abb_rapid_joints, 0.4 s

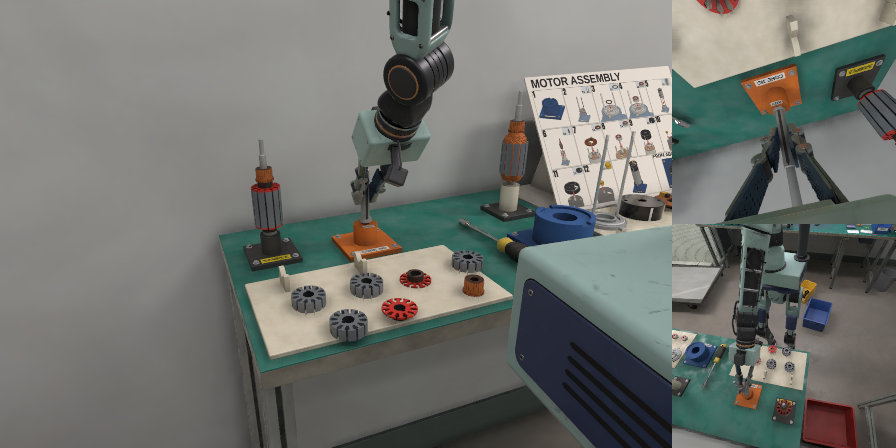R joints -26 47 -20 114 -19 -20 33, 640 87 100, 64 6 -76, -8 100 1, 15. Torso joints 428. Base. Camera -102 312 362, 90 -21 -38, -24 -97 -4
MoveAbsJ [-26.1,46.6,-20.0,114.2,-18.9,-20.2,33.0], vmax, fine, tool0;
g_MoveTo 15.0;
Set_torso [428.0];
Set_base [0.0,0.0,0.0];

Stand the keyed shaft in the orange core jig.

MoveAbsJ [-26.6,47.4,-20.4,114.0,-18.5,-20.7,33.1], vmax, fine, tool0;
g_MoveTo 0.0;
Set_torso [427.0];
Set_base [0.0,-0.3,0.0];
